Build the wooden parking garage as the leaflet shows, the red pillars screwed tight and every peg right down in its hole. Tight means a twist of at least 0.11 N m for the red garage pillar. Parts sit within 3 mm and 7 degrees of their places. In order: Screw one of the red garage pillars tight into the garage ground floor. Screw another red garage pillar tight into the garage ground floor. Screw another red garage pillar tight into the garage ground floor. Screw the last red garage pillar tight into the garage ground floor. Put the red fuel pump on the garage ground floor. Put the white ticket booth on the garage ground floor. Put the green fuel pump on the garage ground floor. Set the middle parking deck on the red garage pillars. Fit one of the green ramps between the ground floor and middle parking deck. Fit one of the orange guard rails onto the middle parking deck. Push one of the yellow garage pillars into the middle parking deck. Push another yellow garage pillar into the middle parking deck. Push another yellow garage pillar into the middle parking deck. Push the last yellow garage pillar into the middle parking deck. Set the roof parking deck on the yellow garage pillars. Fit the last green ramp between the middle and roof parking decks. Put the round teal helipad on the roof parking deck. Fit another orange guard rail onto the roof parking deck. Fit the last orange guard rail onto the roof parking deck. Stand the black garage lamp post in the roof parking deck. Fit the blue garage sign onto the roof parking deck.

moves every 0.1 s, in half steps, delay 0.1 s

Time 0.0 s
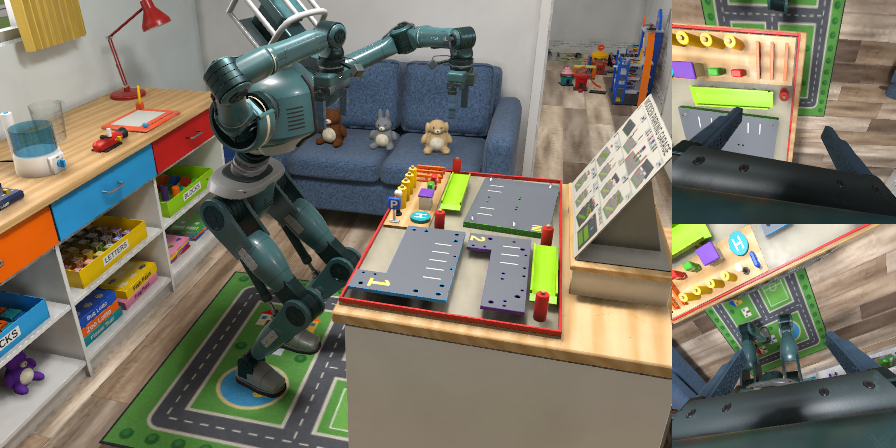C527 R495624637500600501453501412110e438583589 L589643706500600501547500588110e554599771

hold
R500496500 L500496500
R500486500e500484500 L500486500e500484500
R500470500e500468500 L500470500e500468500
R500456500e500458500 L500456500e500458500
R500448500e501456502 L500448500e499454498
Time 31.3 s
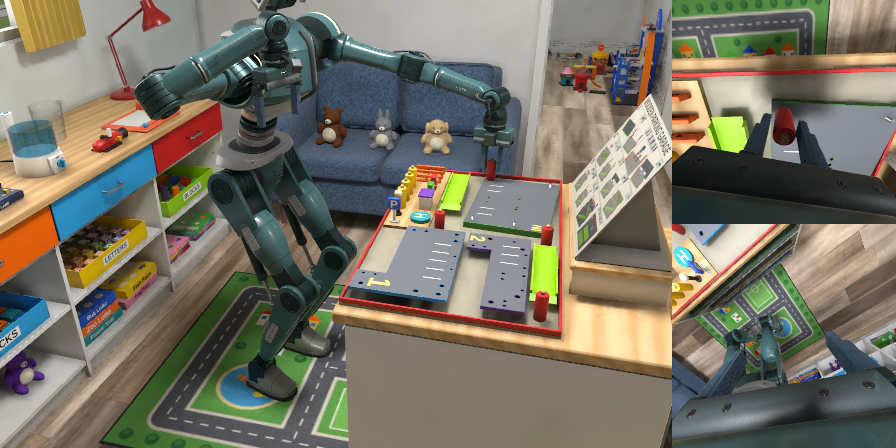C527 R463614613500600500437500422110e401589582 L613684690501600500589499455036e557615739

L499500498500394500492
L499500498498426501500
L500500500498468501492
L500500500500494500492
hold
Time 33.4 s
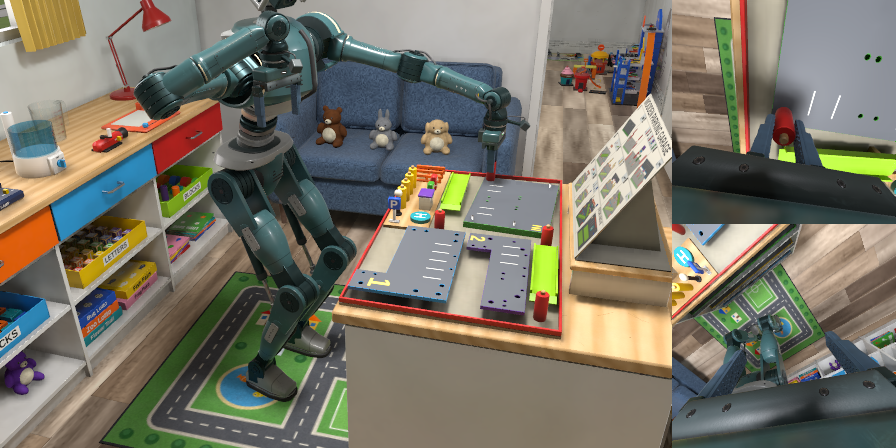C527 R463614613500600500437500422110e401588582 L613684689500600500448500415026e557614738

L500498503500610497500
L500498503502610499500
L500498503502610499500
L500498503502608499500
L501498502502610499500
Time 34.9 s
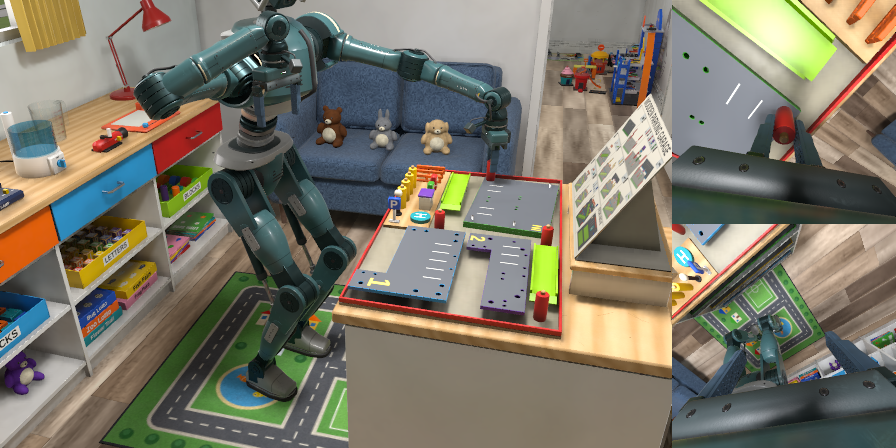C527 R463614613500600500437500422110e401588582 L613684690499600501494499600026e557613737

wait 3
L500498500500516500500
L500498500500530500500
L500498500500524500500
hold
hold
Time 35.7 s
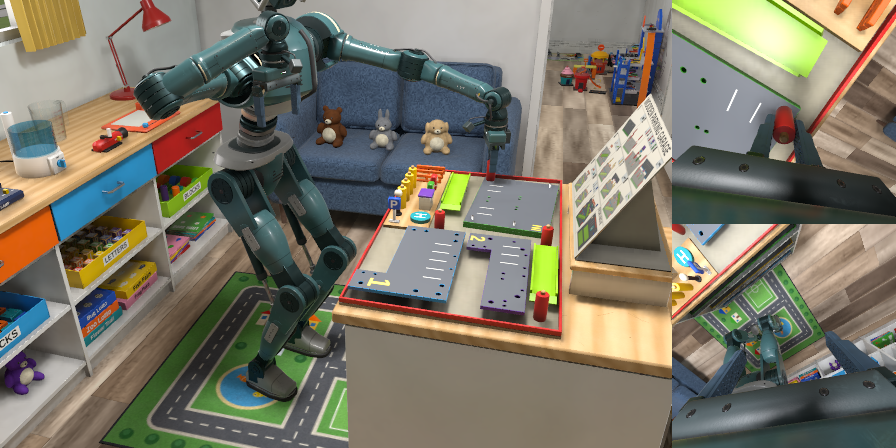C527 R463614613500600500437500422110e401588582 L613684690499600501507499600026e557613737

L500498500500502500514
hold
hold
hold
L498498501
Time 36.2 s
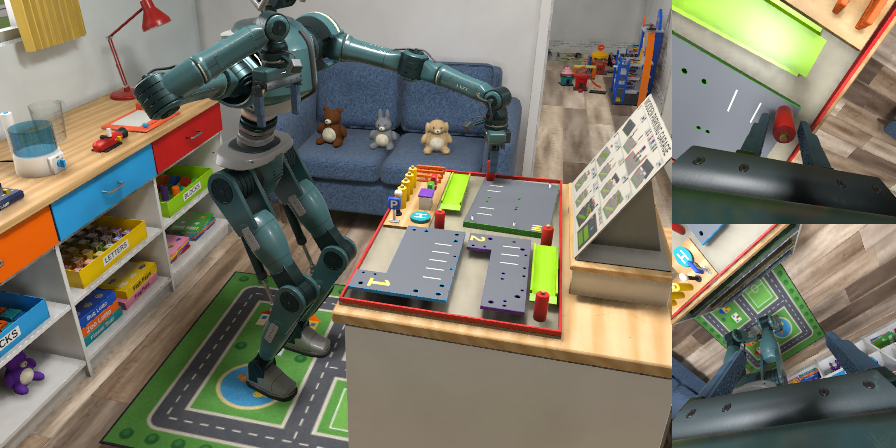C527 R463614613500600500437500422110e401588582 L613683689499600501508499600040e557613737

L498484501
L500466503
L497444505499496498500
L489432517500486500500
L471442543498468501500
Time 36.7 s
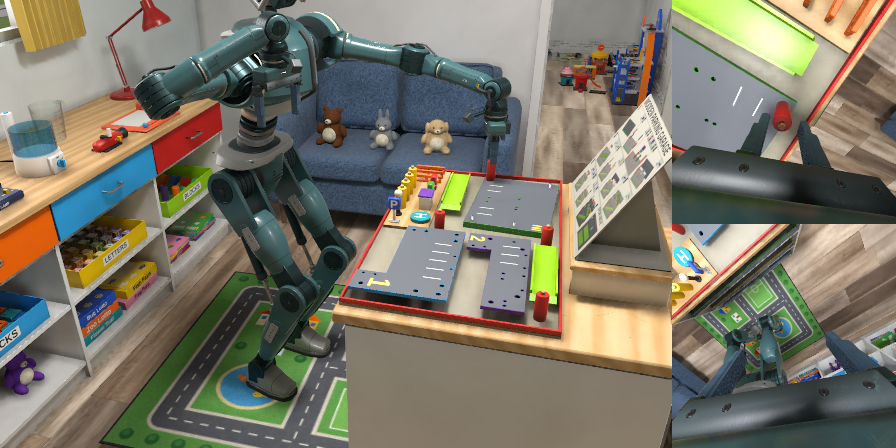C527 R463614613500600500437500422110e401588582 L612675691500600500506500600040e559610741

L451462567498452501500
L440484587500438500500
L433498595500432503500e481510630
L430504597500430503500e472510622
L432506596500430503500
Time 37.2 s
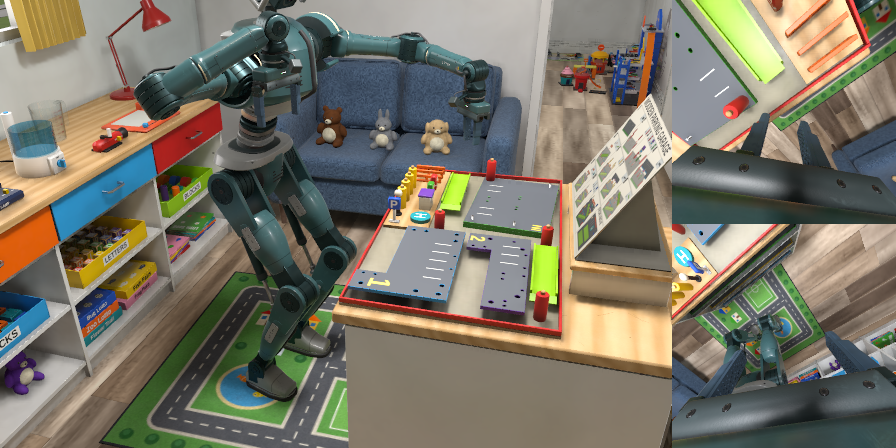C527 R463614613500600500437500422110e401589582 L597668713500600500452500588040e557608777

L432504596500428503500
L432504599500428503500
L432504599500428500500
L433506598500428500500
L432506596500430503500
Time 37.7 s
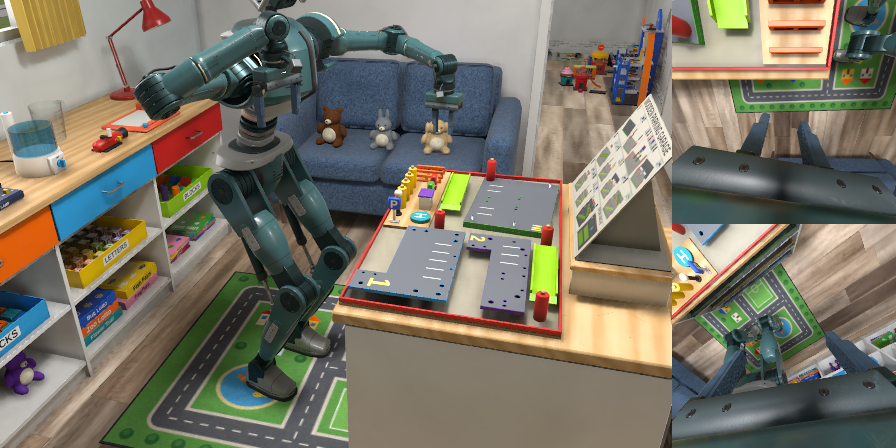C527 R463614613500600500437500422110e401589582 L580668736501600500411501546040e546606799

L432504596500430503500
L433504598500430503500
L435502596501430502500
L432502596501430502500
L433504595500430500500e396456550
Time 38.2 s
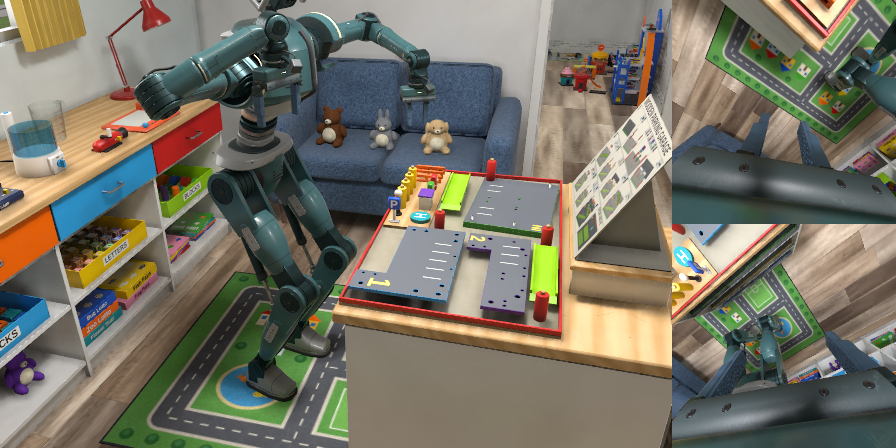C527 R463614613500600500437500422110e401589582 L562669761500600500401500484040e524597821

L433504595500430500500e390454543
L435502594498432501500e389454530
L441502586498438501500e396458519
L449504574501448502500
L466500552501462502500
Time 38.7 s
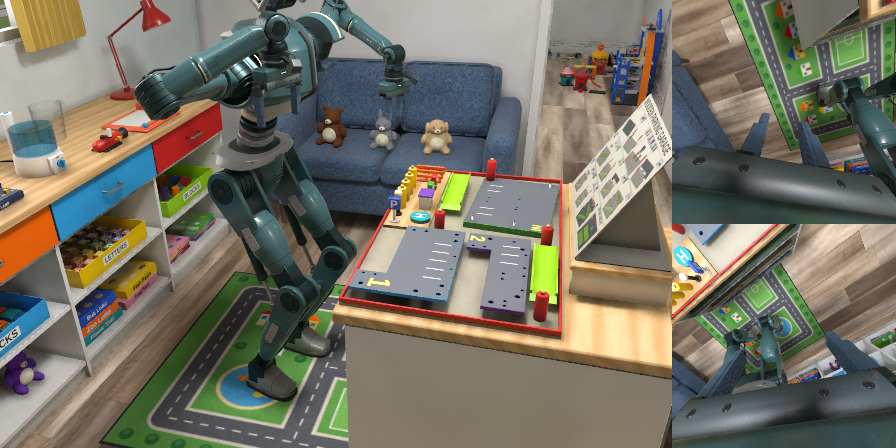C527 R463614613500600500437500422110e401589582 L546670785501600500428500430040e496585830

L476500533501476502500
L489502517500488500500
L495502507500496500500
hold
hold
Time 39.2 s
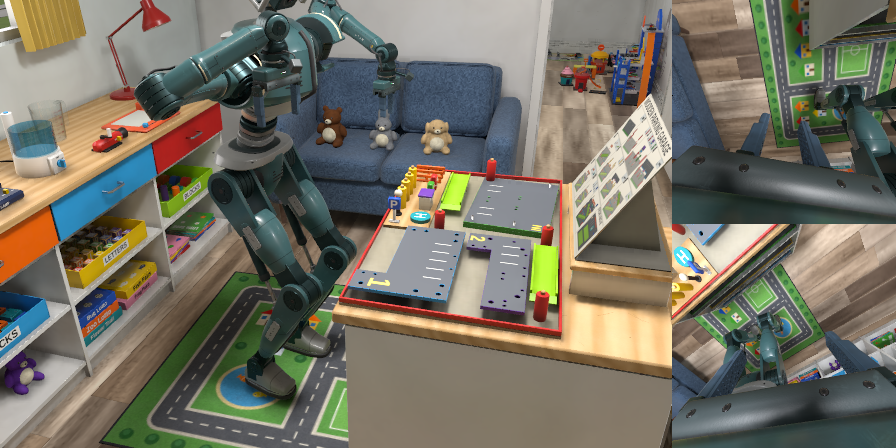C527 R463614613500600500437500422110e401589582 L541670792500600500440500420040e486581831

hold
B502496497
B506490492
B510482486
B513476481
B516471476
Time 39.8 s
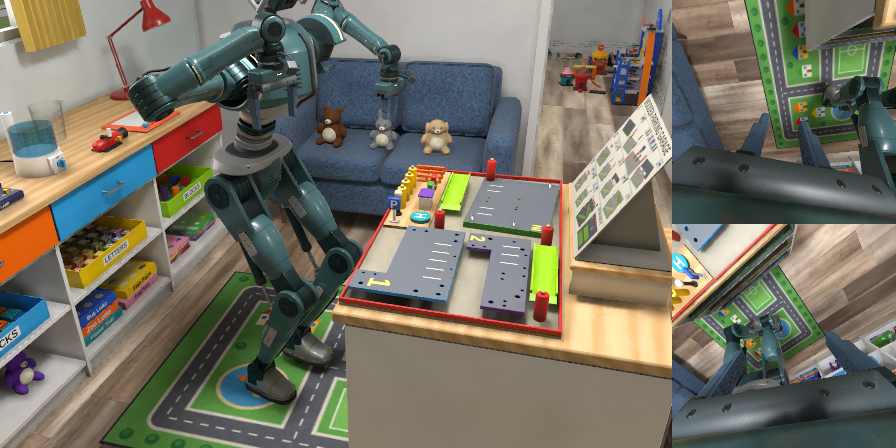C527 R459614605500600500434500425110e397589576 L544670781500600500437500422040e491581822

B518467473
B519465472
B519465473
B518467474
B516471476
